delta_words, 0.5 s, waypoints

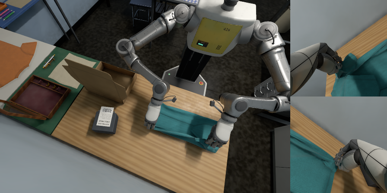R 47 769 178, -9 97 -22, -36 -24 -90, 0, tips 19 51 131, 27 61 136, 6 58 134, -11 54 131. L 343 718 87, -9 97 -23, 36 24 90, 0, tips 19 -53 131, 27 -63 137, 7 -57 135, -11 -53 131. Base. Camera 812, 1 90 43, 100 -1 0

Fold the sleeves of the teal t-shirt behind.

R right 3 down 4 away 7 tipnear 3 tipleft 1t504534478i493472486m500489494r500500500 L right 10 down 13 away 25 tipnear 3 tipleft 1t504467478i493531485m499512494r500500500 B500500500
